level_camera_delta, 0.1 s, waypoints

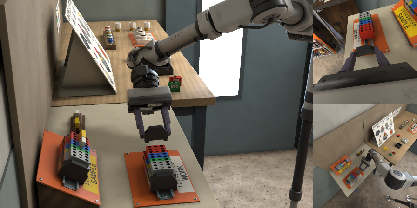R 0 490 1021, 17 57 -80, -98 0 -21, 55. Base. Camera 539, 0 38 93, 100 -1 0

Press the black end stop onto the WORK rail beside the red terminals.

R495504456500504500489 B500500500
